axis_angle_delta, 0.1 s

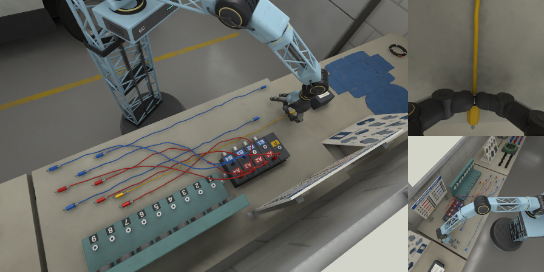R 909 181 26, -3 7 -100, -85 52 6, 0, tips 0 -15 157, 30 117 164, 0 9 160, -30 116 164. Base. Camera 796 -588 907, -19 40 -89, 84 54 6

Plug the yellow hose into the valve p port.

position: -0.1 -0.4 3.1; rotation: -0.81 -0.25 0.52 6.7; gripper: 0.0; thumb: 0.0 0.6 -0.3; index: 0.0 -0.5 0.4; middle: 0.0 -0.9 -0.5; ring: 0.0 -0.5 0.3
base: 0.0 0.0 0.0
